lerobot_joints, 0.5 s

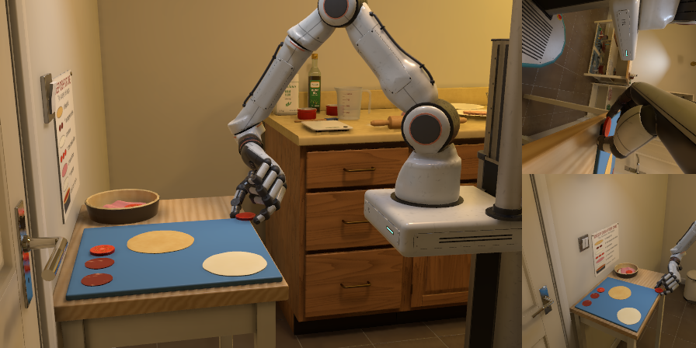R joints 34 33 112 -105 -101 -6, 492 -47 19, 52 59 -62, -76 65 -1, 26, tips 21 34 177, 22 100 178, 9 62 104, -14 57 93, -30 56 84. Torso joints 507. Base. Camera 630 1332 451, -12 -97 -23, -99 13 -1
{"j1.pos": 34.1, "j2.pos": 32.7, "j3.pos": 112.2, "j4.pos": -104.6, "j5.pos": -100.8, "j6.pos": -6.4, "grip.pos": 19, "thumb_x.pos": 21.3, "thumb_y.pos": 33.5, "thumb_z.pos": 176.9, "index_x.pos": 21.7, "index_y.pos": 99.9, "index_z.pos": 177.8, "middle_x.pos": 9.3, "middle_y.pos": 61.8, "middle_z.pos": 104.2, "ring_x.pos": -14.2, "ring_y.pos": 57.1, "ring_z.pos": 92.9, "little_x.pos": -30.4, "little_y.pos": 55.9, "little_z.pos": 83.5, "t1.pos": 506.8, "forward.pos": 0.0, "left.pos": 0.0, "turn_left.pos": 0.0}

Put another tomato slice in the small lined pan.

{"j1.pos": 34.0, "j2.pos": 28.8, "j3.pos": 112.4, "j4.pos": -103.1, "j5.pos": -103.6, "j6.pos": -1.7, "grip.pos": 8, "thumb_x.pos": 21.2, "thumb_y.pos": 36.0, "thumb_z.pos": 176.6, "index_x.pos": 21.7, "index_y.pos": 97.0, "index_z.pos": 177.2, "middle_x.pos": 9.3, "middle_y.pos": 61.8, "middle_z.pos": 100.2, "ring_x.pos": -14.2, "ring_y.pos": 58.1, "ring_z.pos": 88.8, "little_x.pos": -29.4, "little_y.pos": 55.9, "little_z.pos": 80.5, "t1.pos": 506.9, "forward.pos": -0.1, "left.pos": 0.1, "turn_left.pos": 0.0}
